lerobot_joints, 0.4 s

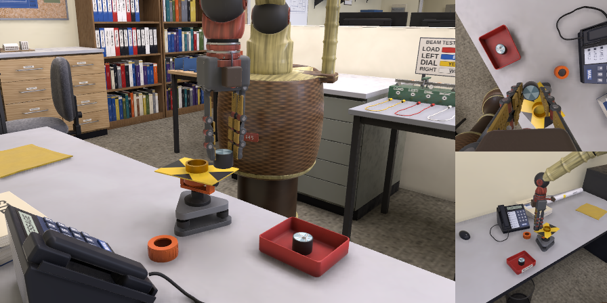R joints -12 33 26 72 0 49 -38, 696 143 199, 0 0 -100, 77 -64 0, 38. Torso joints 264. Camera 1400 479 441, -86 -40 -30, -42 91 0
{"j1.pos": -12.0, "j2.pos": 33.1, "j3.pos": 26.0, "j4.pos": 72.0, "j5.pos": 0.0, "j6.pos": 48.7, "j7.pos": -38.2, "grip.pos": 29, "t1.pos": 264.4}

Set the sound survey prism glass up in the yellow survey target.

{"j1.pos": -6.3, "j2.pos": 27.2, "j3.pos": 28.8, "j4.pos": 78.7, "j5.pos": -0.1, "j6.pos": 45.5, "j7.pos": -43.8, "grip.pos": 22, "t1.pos": 264.4}
